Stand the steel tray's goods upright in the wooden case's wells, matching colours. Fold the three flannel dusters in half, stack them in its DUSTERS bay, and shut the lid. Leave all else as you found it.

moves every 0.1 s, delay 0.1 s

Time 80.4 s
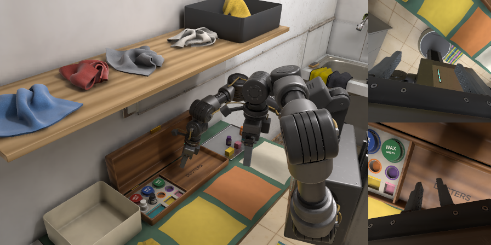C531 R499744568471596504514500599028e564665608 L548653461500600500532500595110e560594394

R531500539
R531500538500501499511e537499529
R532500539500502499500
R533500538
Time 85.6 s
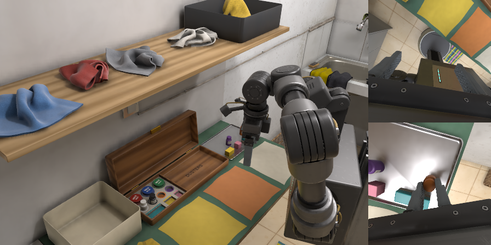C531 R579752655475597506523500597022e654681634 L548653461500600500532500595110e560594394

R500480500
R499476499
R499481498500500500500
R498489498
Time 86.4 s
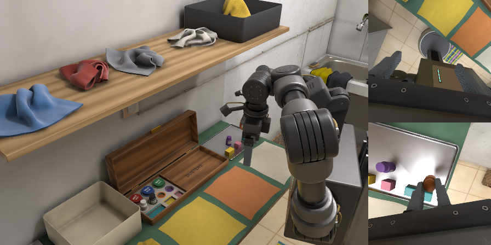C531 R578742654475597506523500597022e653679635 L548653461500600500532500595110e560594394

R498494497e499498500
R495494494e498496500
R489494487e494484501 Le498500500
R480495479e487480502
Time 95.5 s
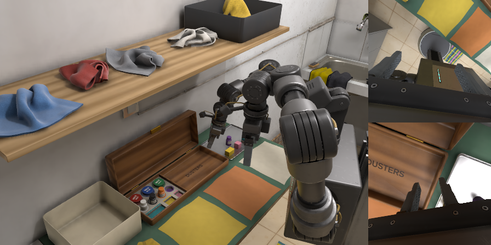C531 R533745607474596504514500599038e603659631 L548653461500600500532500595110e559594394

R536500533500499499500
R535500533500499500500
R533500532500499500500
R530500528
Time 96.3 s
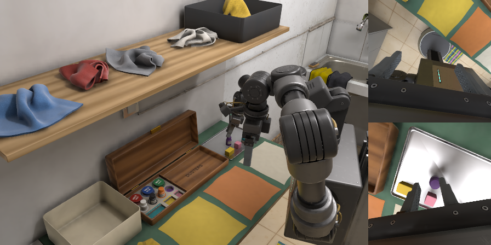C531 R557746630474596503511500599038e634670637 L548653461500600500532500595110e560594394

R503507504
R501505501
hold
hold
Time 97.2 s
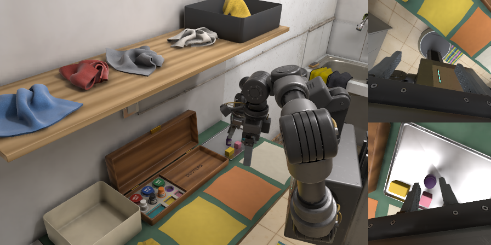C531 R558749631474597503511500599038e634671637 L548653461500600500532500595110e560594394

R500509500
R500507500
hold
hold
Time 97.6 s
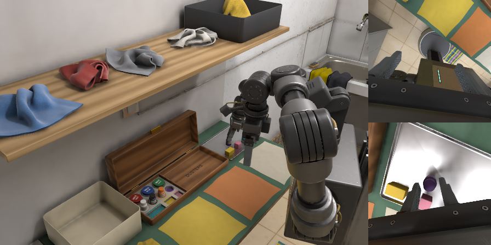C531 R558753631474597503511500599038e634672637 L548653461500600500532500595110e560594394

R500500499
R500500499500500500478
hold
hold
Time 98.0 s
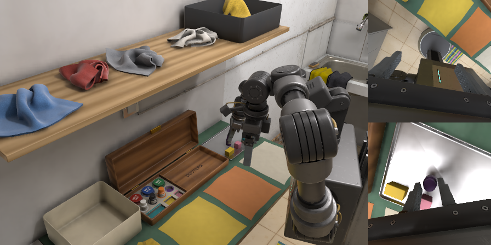C531 R558753630474597503511500599023e634672637 L548653461500600500532500595110e560594394

hold
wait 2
R500494500
R500488500
R499481499
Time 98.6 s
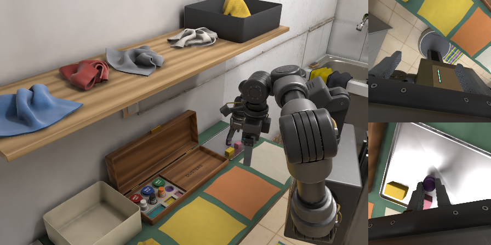C531 R558752631474597503511500599022e634672637 L548653461500600500532500595110e560594394

R497478497
R493480492
R489485488
R483491482
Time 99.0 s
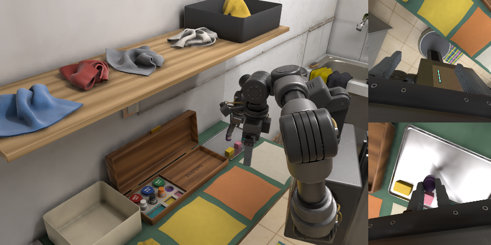C531 R556744628474597503511500599022e631668637 L548653461500600500532500595110e560594394

R478496477
R472499471
R469499467
R467499464e457486491
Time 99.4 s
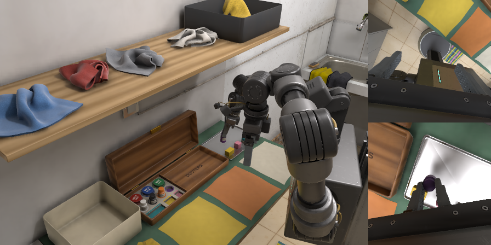C531 R546742618475597503511500599022e617664635 L548653461500600500532500595110e560594394

R466499464e455486488
R466499463e453490485
R466500463e454492483
R466500463e456492481
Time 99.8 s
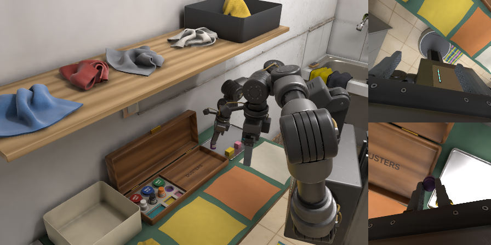C531 R531742602475597503511500599022e597659628 L548653461500600500532500595110e560594394

R467500463e456494478
R468499462e458495476
R468499461e459496474
R468500461e461496472
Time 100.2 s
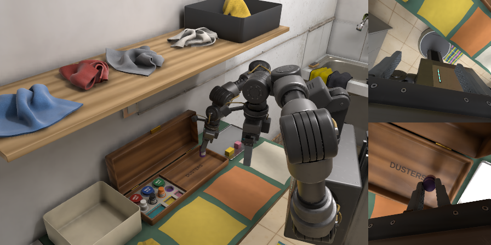C531 R517742586475597503511500599022e578657618 L548653461500600500532500595110e560594394

R468500461e462498470
R469500461e465499469
R470499460e467499467
R470499460e469499465
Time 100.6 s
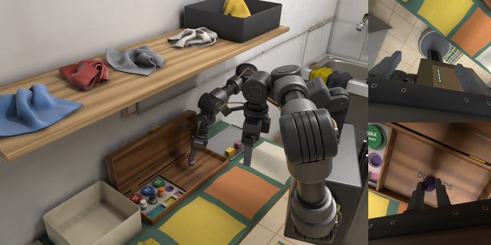C531 R504742569475597503511500599022e562656604 L548653461500600500532500595110e560594394

R470499460e470501463
R471500461e473502463
R473500464e476502463
R476500468e480502466
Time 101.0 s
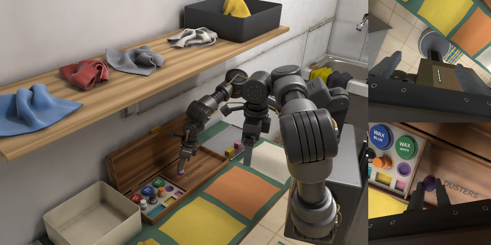C531 R491742552475597503511500599022e550657587 L548653461500600500532500595110e560594394

R479500472e484503470
R484503479e488505477
R489505485e492505484
R494507492
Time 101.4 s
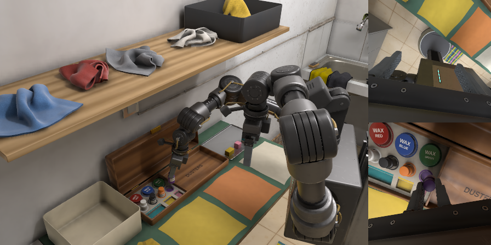C531 R483743541475597503511500599022e545658576 L548653461500600500532500595110e560594394

R497507497
R499505500
R500502500
hold
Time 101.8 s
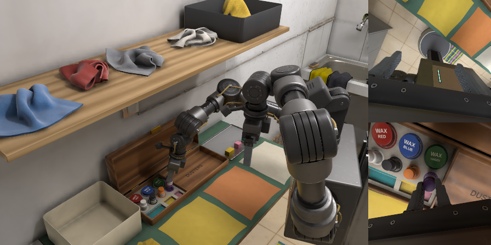C531 R482745539474597503511500599022e544660575 L548653461500600500532500595110e560594394

hold
hold
R501502500
R501504500
R501505500
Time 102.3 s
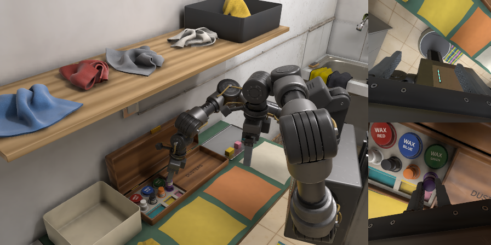C531 R482746539474597503511500599022e544661575 L548653461500600500532500595110e560594394

R501505500
R500505500
R500505500
R500505500
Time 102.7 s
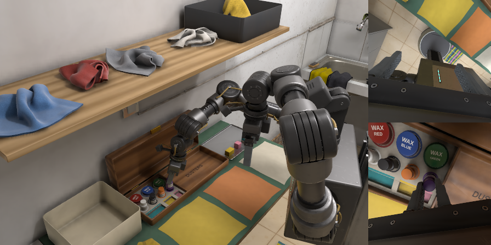C531 R482749539474597503511500599022e543662575 L548653461500600500532500595110e560594394

R501505500
R500505500
R500505500
R500504500
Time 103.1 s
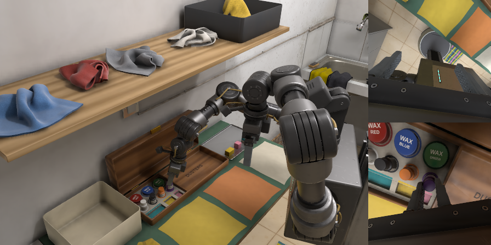C531 R482751539474597503511500599022e543664575 L548653461500600500532500595110e560594394

R500504500
R500505500
R501505500
hold
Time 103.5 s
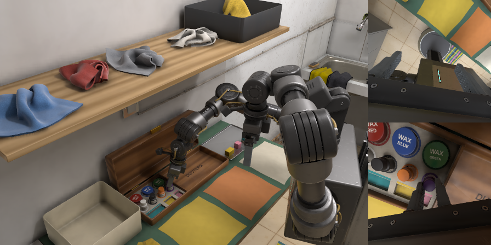C531 R482753539474597503511500599022e543665575 L548653461500600500532500595110e560594394

R500501500
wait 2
R500501500500500500510
R500501500500500500506
hold
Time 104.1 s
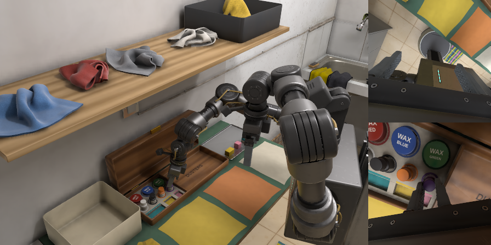C531 R482753539474597503511500599023e543665575 L548653461500600500532500595110e560594394

hold
hold
hold
R500494500
R501488500
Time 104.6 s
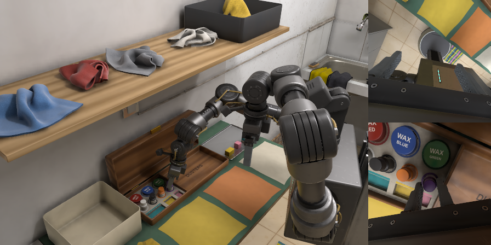C531 R482753539474597503511500599028e543665575 L548653461500600500532500595110e560594394

R503484503
R506484507500499500500
R510488512500497501500e510487516
R514493516499495501500
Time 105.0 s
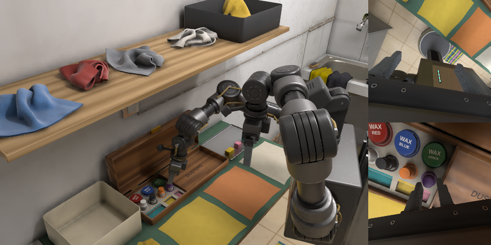C531 R484747541474597503510500600028e545660579 L548653461500600500532500595110e560594394

R520497524499493501500
R526499530500492500500
R531500536500491501500
R532500537499491501500
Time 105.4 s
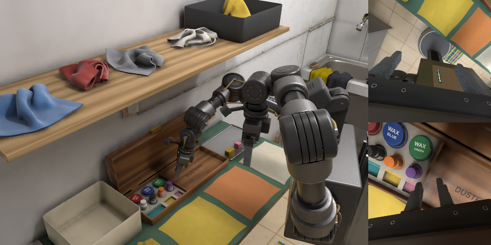C531 R493746552473596500499500600028e555659596 L548653461500600500532500595110e560594394

R533500538499490501500e537498543
R533500538500490501500e539496539
R534500538500490500500
R534500537499491500500
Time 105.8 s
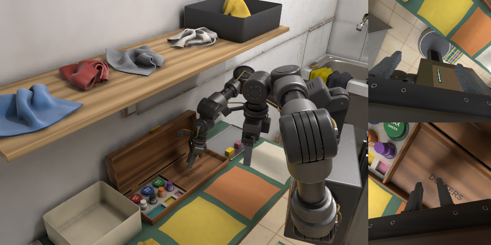C531 R507746569471595495485501599028e572658613 L548653461500600500532500595110e560594394

R535500537499491501500
R534500536500490501500
R535500536500490501500
R535500535500490501515e551505523
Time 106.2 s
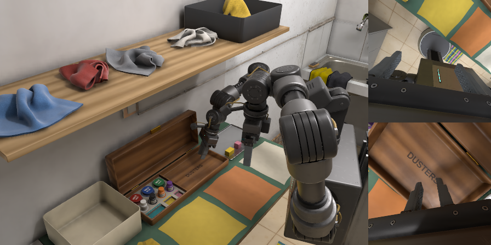C531 R522746585471595490470501596028e592662627 L548653461500600500532500595110e560594394

R536500535499491501500e553506520
R536500535499491500500e551508516
R537500535500490500500e551509513
R537500534500490501500
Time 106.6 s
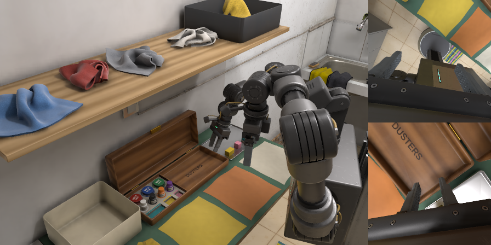C531 R537746600471594485457502590043e615665635 L548653461500600500532500595110e560594394

R537500533500491501500
R538500534500491501500
R538500533500490501500
R539500532500490501500
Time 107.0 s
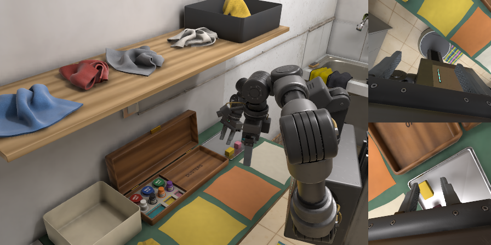C531 R551745613471594481446501584043e631670637 L548653461500600500532500595110e560594394

R539500532500491500500
R538500532500491500500
R537500531500491501500
R535500529500491501500
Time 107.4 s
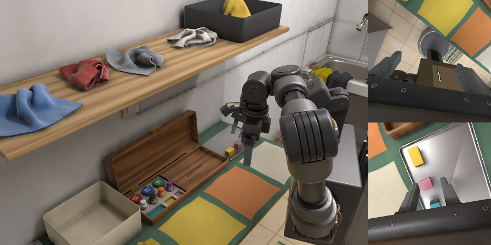C531 R570745629473593475433500575043e650678635 L548653461500600500532500595110e560594394

R530501525500491500500
R523502519500492500500
R516505515
R511509510
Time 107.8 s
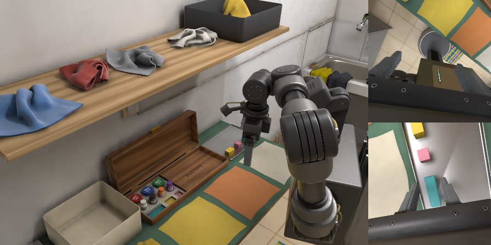C531 R582746638475592472425500566043e655681634 L548653461500600500532500595110e560594394

R506511505
R503510502
R501506501
hold
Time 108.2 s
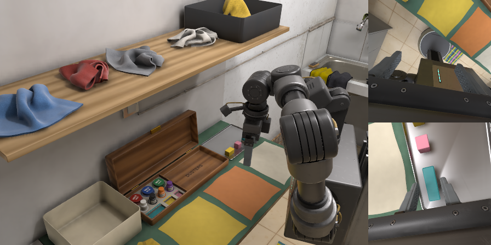C531 R584750641475593472425500566043e656682634 L548653461500600500532500595110e560594394

R499500500
hold
hold
hold
R500504500
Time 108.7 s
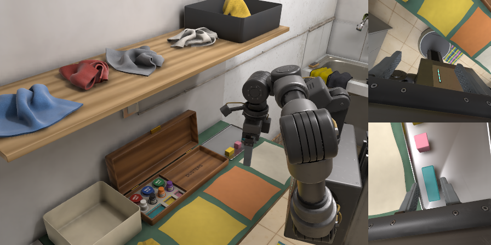C531 R584751641475593472425500566043e656682634 L548653461500600500532500595110e560594394

R500508500
R500512500
R500515500
R500513500
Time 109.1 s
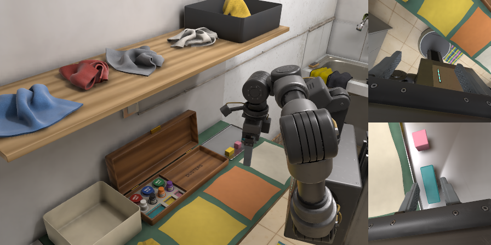C531 R584756641475593472425500566043e655682634 L548653461500600500532500595110e560594394

R500509500
R500505499
hold
hold
